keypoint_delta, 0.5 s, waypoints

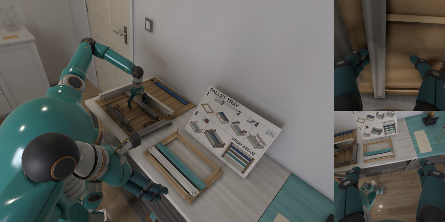R -16 425 270, 53 73 43, 57 6 -82, 126, tips 0 -75 146, 12 74 147, -12 74 147. L -109 834 1003, 0 100 0, -74 0 -68, 92, tips 0 56 145, 12 -53 147, -12 -53 146. Base. Camera 1683, 7 66 75, 99 -10 0

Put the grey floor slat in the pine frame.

R500500500500500500500500500 L498500498514500512485500486t500493500i500512500m500512500 B500500500
